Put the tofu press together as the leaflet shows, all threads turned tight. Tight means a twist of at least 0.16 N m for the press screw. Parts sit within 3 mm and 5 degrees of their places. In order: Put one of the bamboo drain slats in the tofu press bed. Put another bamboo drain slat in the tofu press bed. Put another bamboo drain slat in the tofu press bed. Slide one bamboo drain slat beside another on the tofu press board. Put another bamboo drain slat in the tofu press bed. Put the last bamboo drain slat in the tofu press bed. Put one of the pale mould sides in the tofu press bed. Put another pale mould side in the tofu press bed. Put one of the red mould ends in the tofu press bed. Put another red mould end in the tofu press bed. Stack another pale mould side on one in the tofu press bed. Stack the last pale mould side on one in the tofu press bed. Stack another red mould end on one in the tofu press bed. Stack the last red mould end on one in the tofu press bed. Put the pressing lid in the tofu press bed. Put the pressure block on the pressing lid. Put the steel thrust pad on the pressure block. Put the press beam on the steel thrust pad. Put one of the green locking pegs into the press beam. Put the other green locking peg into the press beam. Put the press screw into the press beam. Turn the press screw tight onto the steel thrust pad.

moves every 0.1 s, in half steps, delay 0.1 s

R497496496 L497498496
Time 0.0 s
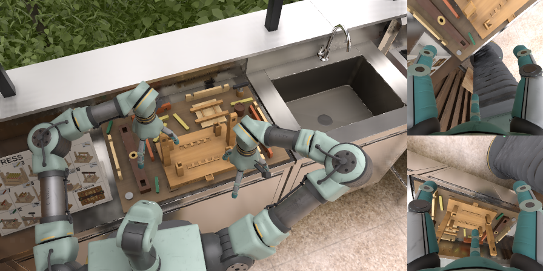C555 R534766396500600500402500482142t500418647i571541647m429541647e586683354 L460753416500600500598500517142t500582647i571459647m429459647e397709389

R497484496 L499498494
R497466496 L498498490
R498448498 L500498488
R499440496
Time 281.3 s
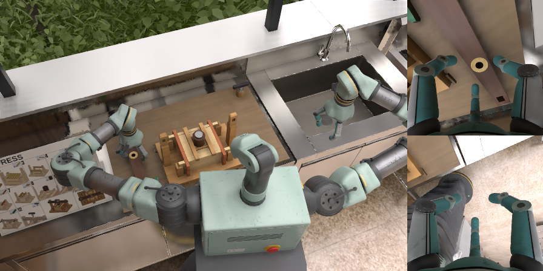C555 R613759438500600500586500449060t500462646i532518646m467519646e670716398 L432821453501600500407500463076t500546647i540477647m460477647e397750392

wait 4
L503498499
hold
hold
hold
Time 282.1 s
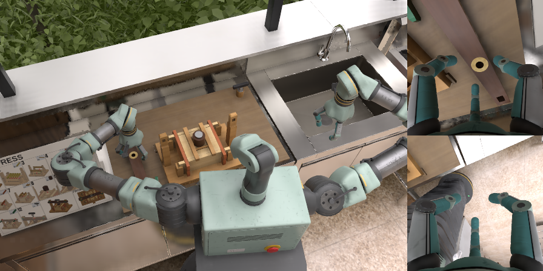C555 R613759438500600500586500449060t500462646i532518646m467519646e670716398 L433821453501600500407501463076t500546647i540477647m460477647e397751392

hold
L499512497
L499526497t500495500i496502500m504502500
L499538497t500488500i489506500m511506500
L499538497t500488500
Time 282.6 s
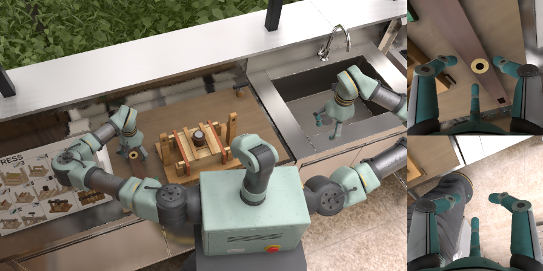C555 R613759438500600500586500449060t500462646i532518646m467519646e670716398 L433824453501600500407501463068t500542647i537479647m464479647e398752393

L499528497t500487500i489506500m511506500
Lt500495498i496503498m505503498
Lt500486495i487510494m514511494
Lt500477490i478517488m523518487
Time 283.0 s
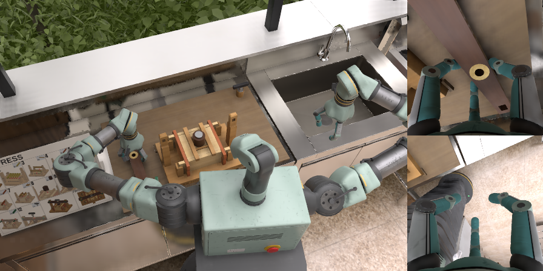C555 R613759438500600500586500449060t500462646i532518646m467519646e670716398 L432827453500600500407500463054t500537647i529481646m472481647e398753393

L501500498t500474490i477518488m524519487
Lt500471489i481519490m519519489
Lt500472490i490519493m510519493
Li494520494m506520494
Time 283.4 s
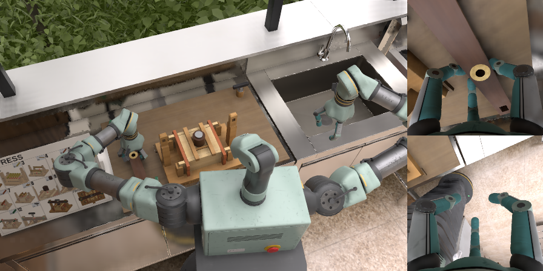C555 R613759438500600500586500449060t500462646i532518646m467519646e670716398 L433828453500600500407500463038t500537646i515483642m485483642e398754393

L501496498i486516491m514516491
L501480498
L504460502502502501500
L516434517502512501500
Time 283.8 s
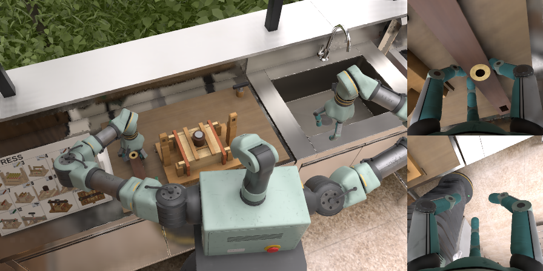C555 R613759438500600500586500449060t500462646i532518646m467519646e670716399 L433826453500600500407500463035t500537646i511483641m489483642e398753393

L534414535502522501500i491516492m509517492e517462545
L552400556500534500500
L564392569499542502500
L569390576499546502500
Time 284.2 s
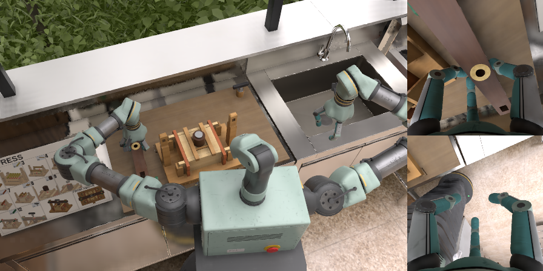C555 R613759438500600500586500449060t500462646i532518646m467519646e670716399 L439813460500600500403500477035t500537646i511483641m490483641e401747400

L573390578499548502500
L573390578500548500500
L573390578502548501500
L573392571502548501500
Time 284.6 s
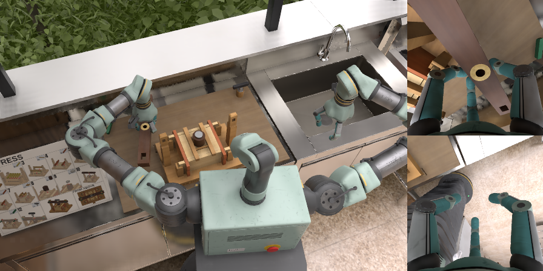C555 R613759438500600500586500449060t500462646i532518646m467519646e670716398 L449797472500600500400500502035t500537646i511483641m490483641e410738414

L576394562502550501500
L576400548500550500500
L577406533500552500500
L575416516502552501500
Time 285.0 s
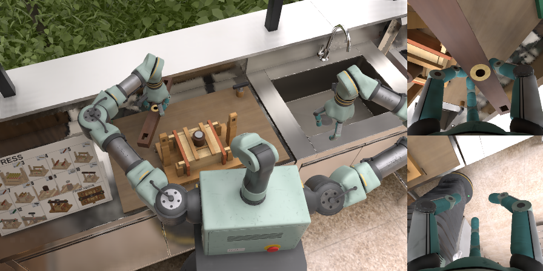C555 R614759438500600500586500449060t500462646i532518646m467519646e670716398 L460784480500600500403499525035t500537646i511483641m490483641e418730422

L574424500502552501500
L574434484502552501500
L575440469500552500500
L574450452500552500500
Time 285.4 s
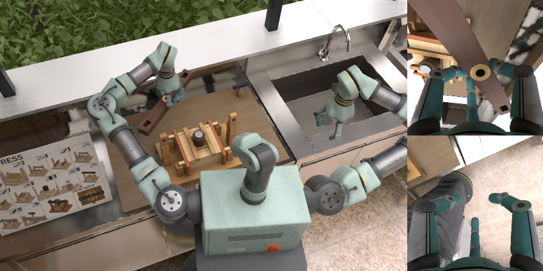C555 R614759438500600500586500449060t500462646i532518646m467519646e670716398 L473772480499600501416499554035t500537646i511483641m490483641e427720427

L573456441500550500500
L572464425500550500500
L572468416500550500500
L572470409500552500500
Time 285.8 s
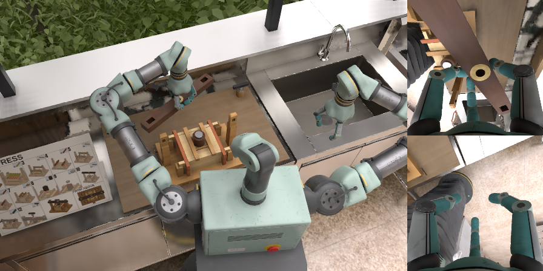C555 R614759438500600500586500449060t500462646i532518646m467519646e670716398 L484766471499600501433499574035t500537646i511483641m490483641e429716427

L570472408500552500500
L570474408500552500500
L566480410500548500500
L552500430500538500500
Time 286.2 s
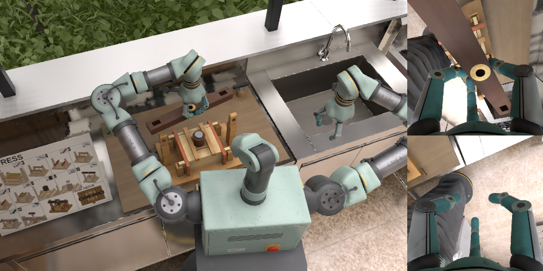C555 R614759438500600500586500449060t500462646i532518646m467519646e670716398 L495762457499600502456498590035t500537646i511483641m490483641e432713428

L534520452500524500500
L515524474
hold
L500504496500502500500
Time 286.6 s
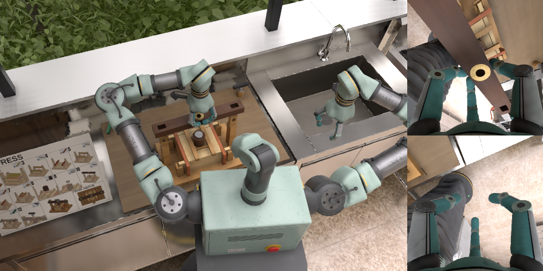C555 R614759438500600500586500449060t500462646i532518646m467519646e670716398 L500766451499600502466498594035t500537646i511483641m490483641e433715430

hold
hold
hold
hold
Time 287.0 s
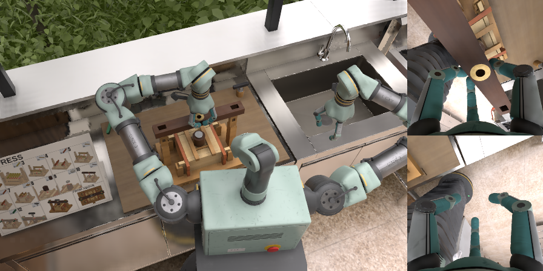C555 R614759438500600500586500449060t500462646i532518646m467519646e670716398 L500766451499600502466498594035t500537646i511483641m490483641e434715430

hold
hold
hold
L496498495
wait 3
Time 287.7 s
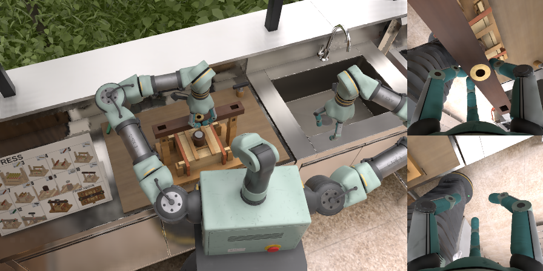C555 R614759438500600500586500449060t500462646i532518646m467519646e670716398 L500766451499600502466498594035t500537646i511483641m490483641e433715430

L496496498
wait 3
L499506497504500500500
L499516497506500501500
L499524497506500501500
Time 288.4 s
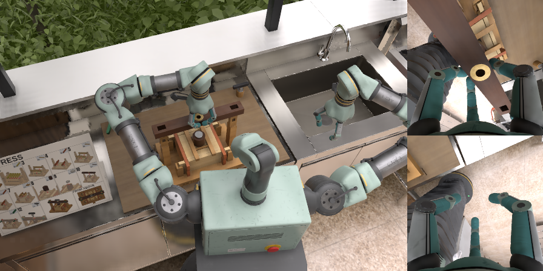C555 R614759438500600500586500449060t500462646i532518646m467519646e670716398 L500767451499600503466497594035t500537646i511483641m490483641e433715430

L496526498
L497528496
L496530498
L499536497
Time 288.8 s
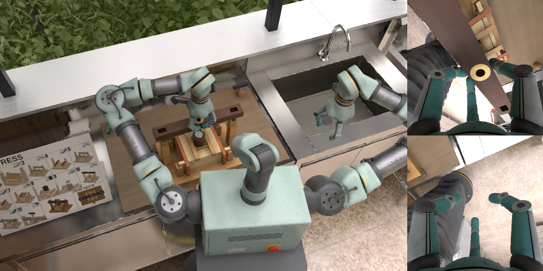C555 R614759438500600500586500449060t500462646i532518646m467519646e670716398 L499772452499600504466495594035t500537646i511483641m490483641e433718431

L499544497
L499548497
L497550496
L497550496
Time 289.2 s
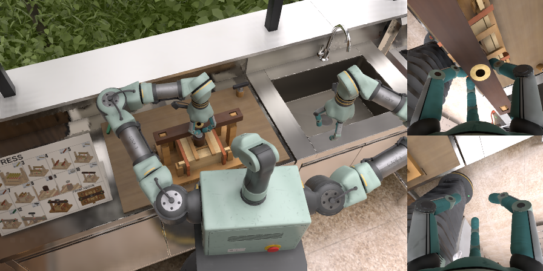C555 R614759438500600500586500449060t500462646i532518646m467519646e670716398 L499779452498600504466496594035t500537646i511483641m490483641e432723432

L497546496
L499532497
hold
L499504497502500501500
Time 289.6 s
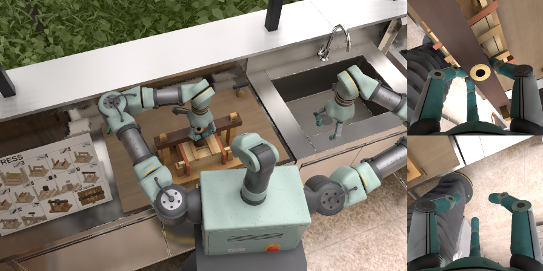C555 R614759438500600500586500449060t500462646i532518646m467519646e670716398 L499785452499600504466496594035t500537646i511483641m490483641e432727432

hold
hold
hold
hold
Lt500475491i492510494m509511493
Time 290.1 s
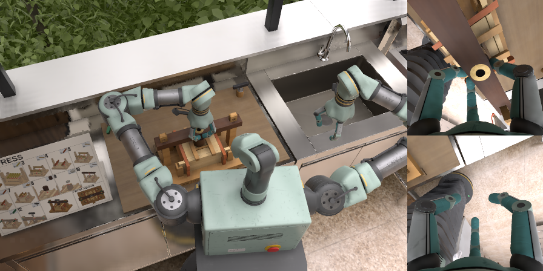C555 R614759438500600500586500449060t500462646i532518646m467519646e670716398 L499786451498600505466495594035t500537646i511483641m490483641e432727432

Lt500488496i504503500m497503500
Lt500503500i519494505m481494505
Lt500509500i526491505m474491505
Lt500510500i527491504m472491504
Li519498501m481498501
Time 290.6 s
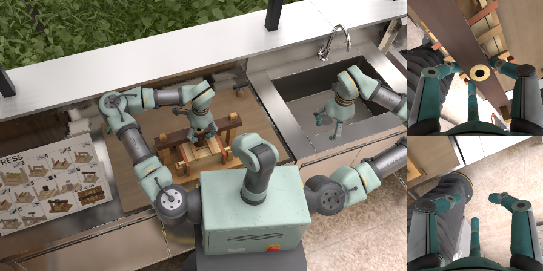C555 R614759438500600500586500449060t500462646i532518646m467519646e670716398 L499786452498600505466495594067t500543646i532475646m468475646e432727432

Lt500502501i508502501m492502501
Lt500499500i501503500
L496494498t500499500m501502500
L497482496
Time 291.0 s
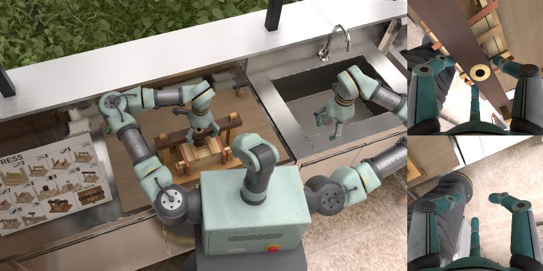C555 R614759438500600500586500449060t500462646i532518646m467519646e670716398 L499786451498600505466495594075t500545646i540477646m460477647e432727432

L497472496i499501500
L499464497
L493454501500498500500
L484438505500494500500
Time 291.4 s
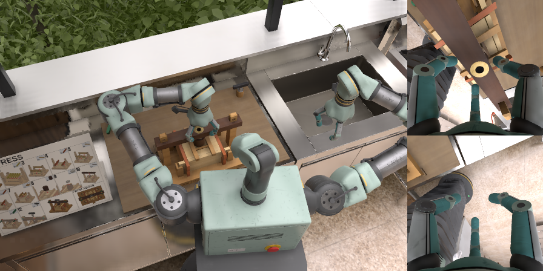C555 R614759438500600500586500449060t500462646i532518646m467519646e670716398 L499781451498600505466495594074t500545646i539478646m461478646e432724432

L456440516501486498500t500492500i493504500m507504500
L421460531503476499500t500488500i490506500m510506500
L388486544503466499500t500488500i490506500m511506500
L370504552503460499500t500488500i490506500m511506500
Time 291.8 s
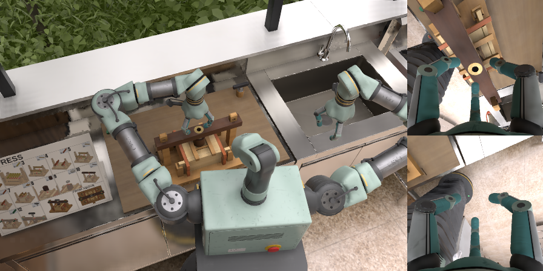C555 R614759438500600500586500449060t500462646i532518646m467519646e670716398 L490774456498600505457494590055t500535646i531482646m469482647e426721427

L363512556504456497500t500489500i490506500m511506500
L361516557505456498500t500496499i495503499m505503499
L363520556504456500500t500487495i484509493m516509493
L363526556504458500500t500499500i499501500m501501500
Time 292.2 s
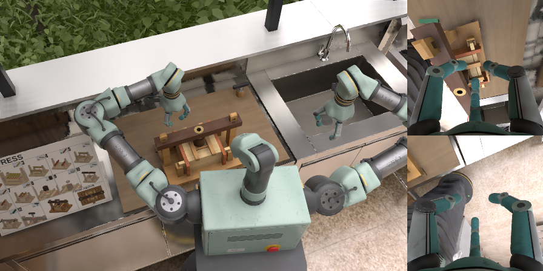C555 R613759438500600500586500449060t500462646i532518646m467519646e670716398 L472776464498600506440494579036t500526646i523487646m477487646e418723420

L366536555504458500500t500491497i489506496m511506495
L369544554504458500500t500503503i504497504m496497504
L372556551504460500500t500497500i495503499m505503499
R499498497 L375564551504460500500t500505502i506497503m494497503
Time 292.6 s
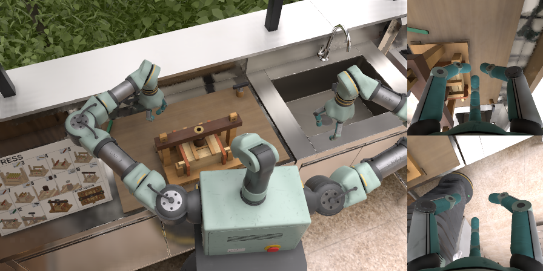C555 R614759438500600500586500449060t500462646i532518646m467519646e670716398 L449783474497600508422493562023t500521645i517490645m483490645e409728412

L381572549504462500500t500503501
L386580547504464500500i505497502m495497502
L390586544504464500500
L392590544504466500500
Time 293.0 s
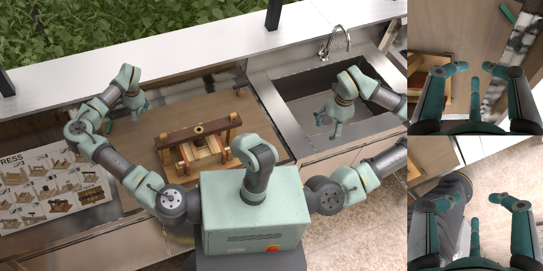C555 R613759438500600500586500449060t500462646i532518646m467519646e670716398 L431795481496600508411492545031t500524646i520488646m480489646e408735411

L392592544504466500500
L395592543504466500500
L395594543504466502500
L398592542504466502500
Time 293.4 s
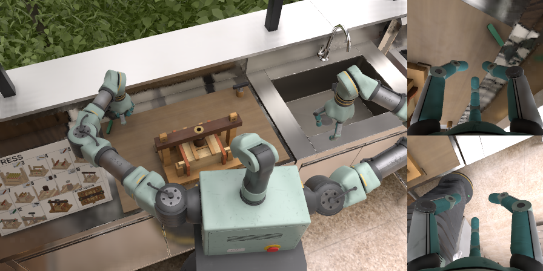C555 R613759438500600500586500449060t500462646i532518646m467519646e670716398 L415810489495599509404492528031t500524646i520488647m480488647e409743413

L407584540502470501500
L423570532503474499500
L446548522503482499500
hold
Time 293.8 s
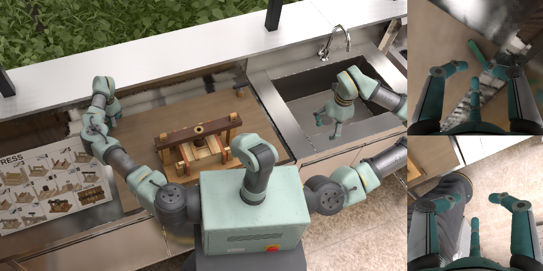C555 R613759438500600500586500449060t500462646i532518646m467519646e670716398 L402822495494599509401493513031t500524646i520488647m480488647e417751420

L487508503
L496500498
hold
hold
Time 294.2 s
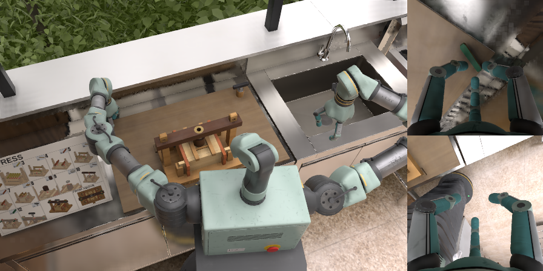C555 R613759437500600500586500449060t500462646i532518646m467519646e670716398 L400823495493599509401492511031t500524646i520488647m480488647e418752421

hold
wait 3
L503496495
L505494496
hold
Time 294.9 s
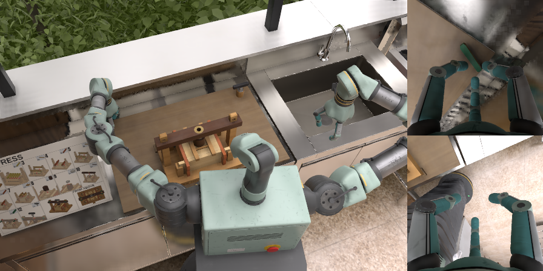C555 R613759437500600500586500449060t500462646i532518646m467519646e670716398 L400823495493599509401492512031t500524646i520488647m480488647e418752421

hold
hold
L500510496
L501520494501498503500t500496500i496502500m504502500
L501530494t500489500i490506500m510506500
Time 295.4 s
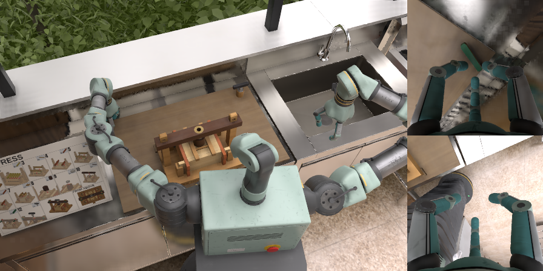C555 R613759437500600500586500449060t500462646i532518646m467519646e670716398 L400824495493599509401492511030t500523646i520488647m480489647e418752421

L503532495t500497499i496503498m505503498
L502522496t500498500i498501500m502501500
Lt500499500i499500500m501500500
Lt500494499i495503499m505503499
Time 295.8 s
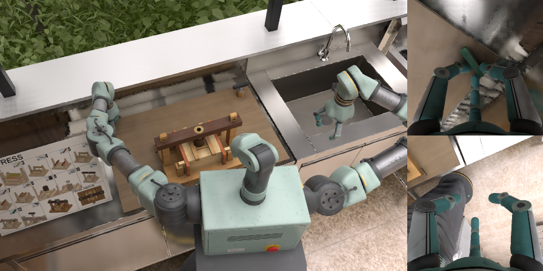C555 R613759438500600500586500449060t500462646i532518646m467519646e670716398 L400829495492599509401491511019t500518647i515491646m485491646e418755421

Lt500491497i490506496m510506496
Li490506495m510506495
Lt500492497
hold
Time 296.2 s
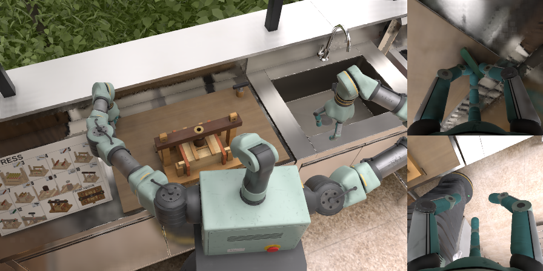C555 R613759438500600500586500449060t500462646i532518646m467519646e670716398 L401829495492599510401491511008t500517647i507493644m493493644e418755421

hold
L501478498
L504458497500504500500
L526440493500514500500
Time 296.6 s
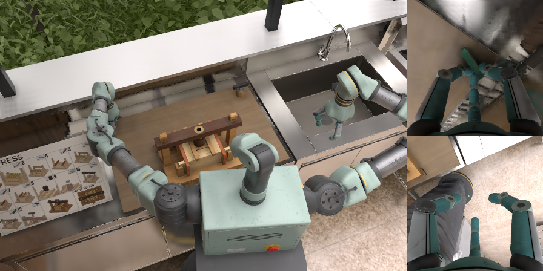C555 R613759438500600500586500449060t500462646i532518646m467519646e670716398 L401827495492599510401491511008t500517647i507493644m493493644e418754421

L552432486500528500500
L577430481500540500500
L591432477500548500500
L598434476500550500500
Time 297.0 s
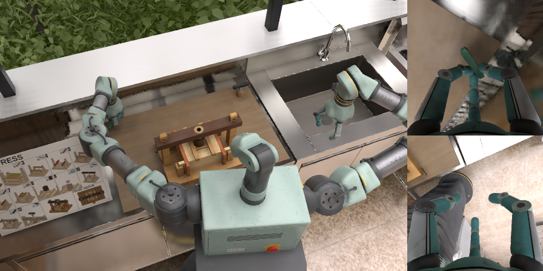C555 R613759437500600500586500449060t500462646i532518646m467519646e670716398 L410817493493599511404491528008t500517647i507493644m493493644e413748416

L600434477500552500500
L601434478501554498500
L600434477501554498500
L601434478501554498500
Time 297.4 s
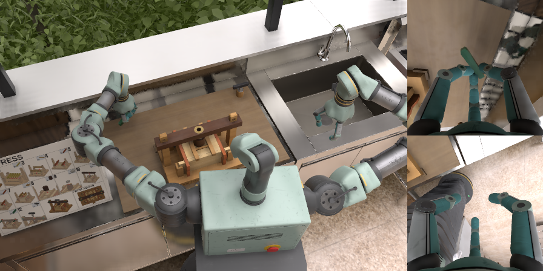C555 R613759438500600500586500449060t500462646i532518646m467519646e670716398 L423809491496599513414490550008t500517647i507493644m493493644e410744414

L600434475500554500500
L600434477500554500500
L600434477500554500500
L601434478500552500500
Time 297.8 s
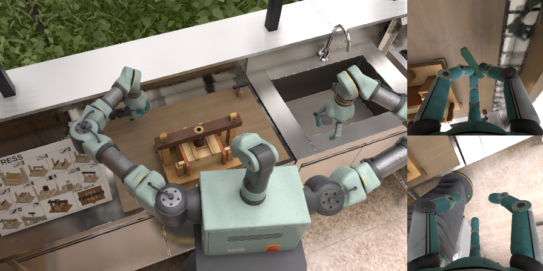C555 R613759437500600500586500449060t500462646i532518646m467519646e670716398 L440798487500599514434490575008t500517647i507493644m493493644e411737415

L601436478498552499500
L600438477500552500500
L599440474500554500500
L598446472500554500500
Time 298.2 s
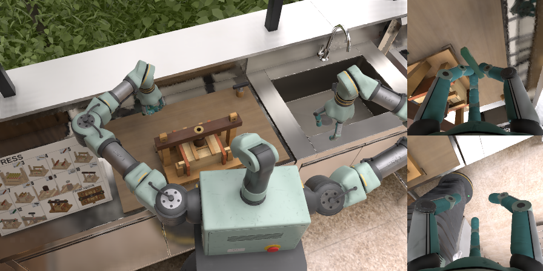C555 R614759438500600500586500449060t500462646i532518646m467519646e670716398 L454789484504599513454490588008t500517647i507493644m493493644e413733417

L597448469500554500500
L596454466500554500500
L594456465501552498500
L593462463501554498500
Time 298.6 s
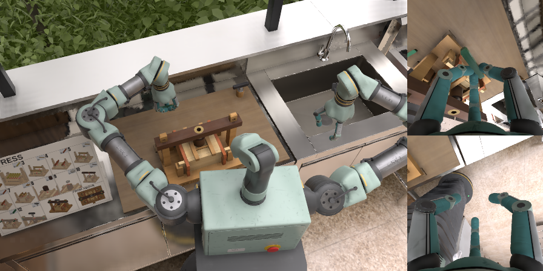C555 R614759438500600500586500449060t500462646i532518646m467519646e670716398 L471781479507599511485490598008t500516647i507493644m493493644e418727421

L591466459501552498500
L590470456500554500500
L589476454500552500500
L590480452500554500500
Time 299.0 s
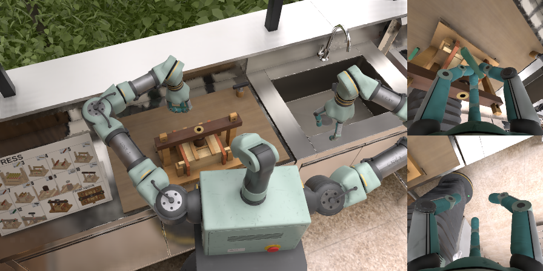C555 R614759438500600500586500449060t500462646i532518646m467519646e670716398 L484777474510599510509490599008t500516647i507493644m493493644e422724424

L588484451500554500500
L587486448500554500500
L587488448500554500500
L588488446500552500500
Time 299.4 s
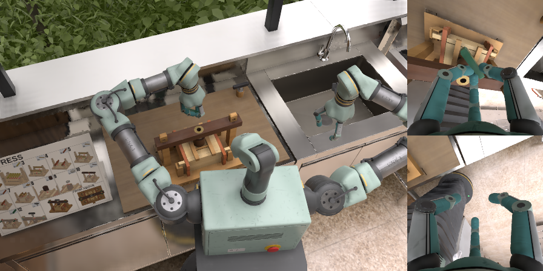C555 R614759438500600500586500449060t500462646i532518646m467519646e670716398 L497775467512599506537490592008t500516647i507493644m493493644e428722428

L586490445500552500500
L586490445500552500500
L586490445499554497500
L586490445499554497500
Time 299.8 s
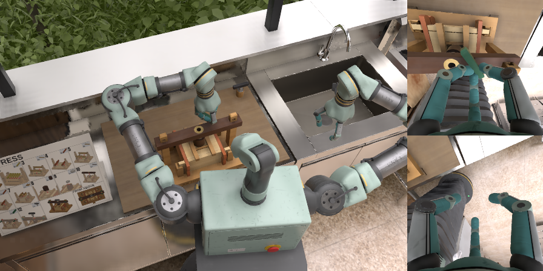C555 R614759438500600500586500449060t500462646i532518646m467519646e670716398 L513773458513599502564490576008t500516647i507493644m493493644e438719434

L586490445499554497500
L586490445500552500500
L586490447500552500500
L586490447500552500500
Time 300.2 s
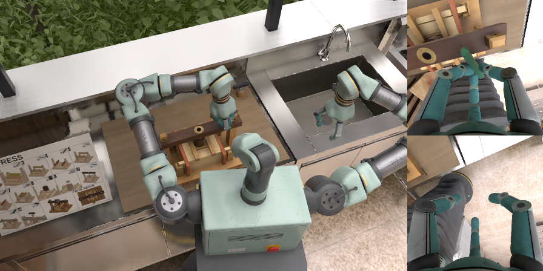C555 R614759438500600500586500449060t500462646i532518646m467519646e670716398 L526772450513599498583490555008t500516647i507493644m493493644e449718439

L581496452501550498500
L558516471501538498500
L529536497501524498500
L502540521
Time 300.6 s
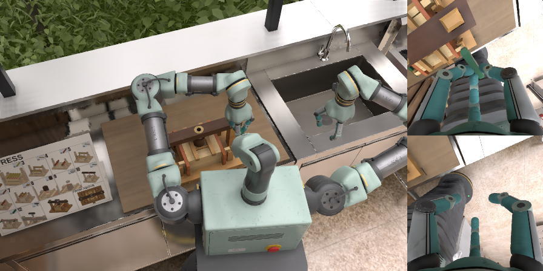C555 R614759437500600500586500449060t500462646i532518646m467519646e670716398 L537774445513599496593489535008t500516647i507493644m493493644e459718442

L489530535
L487516529
hold
L495500504
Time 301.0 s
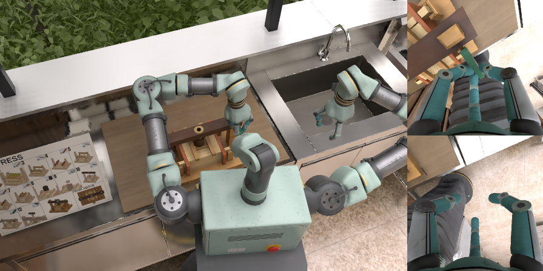C555 R614759438500600500586500449060t500462646i532518646m467519646e670716399 L536778449513599495594489534008t500516647i507493644m493493644e458720442

hold
hold
hold
hold
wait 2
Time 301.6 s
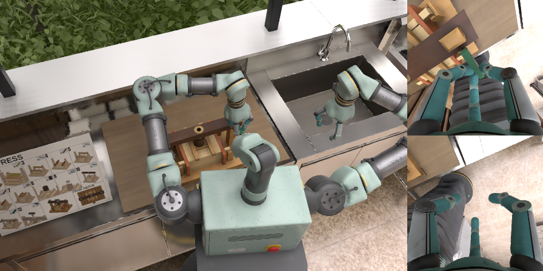C555 R614759438500600500586500449060t500462646i532518646m467519646e670716398 L536778450513599495593489534008t500516647i507493644m493493644e458720442

L496498498
L495498497
hold
hold
L496498498
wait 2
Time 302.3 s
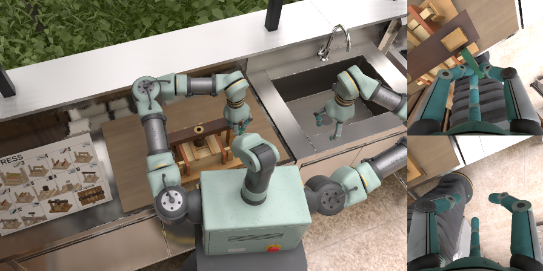C555 R614759438500600500586500449060t500462646i532518646m467519646e670716398 L535778450513599495594489534008t500516647i507493644m493493644e458720442

L497500501
L498504504502498501500
L497506505
L498508504504496500500
hold
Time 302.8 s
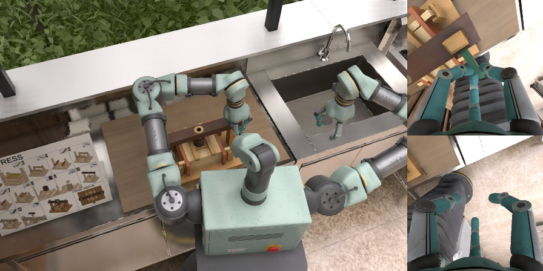C555 R614759438500600500586500449060t500462646i532518646m467519646e670716398 L535779451513599496593489534008t500516647i507493644m493493644e458721442

L497502501
L495498504
L494498508
L493496514
